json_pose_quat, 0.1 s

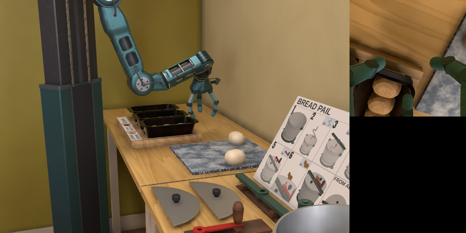R 274 351 116, 0 7 -100, 61 -79 -6, 77, tips 0 -47 153, 41 23 153, -41 23 153. Base. Camera 1064 -1164 529, -51 83 -24, 86 52 -1
{"arm": {"position": [0.274, 0.351, 0.116], "rotation": [0.034, -0.946, -0.321, -0.011], "gripper": 0.077, "thumb": [0.000, -0.047, 0.153], "index": [0.041, 0.023, 0.153], "middle": [-0.041, 0.023, 0.153]}, "base": [0.000, 0.000, 0.000]}

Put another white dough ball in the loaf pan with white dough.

{"arm": {"position": [0.327, 0.343, 0.116], "rotation": [0.044, -0.962, -0.267, -0.023], "gripper": 0.078, "index": [0.040, 0.024, 0.153], "middle": [-0.040, 0.023, 0.153]}}
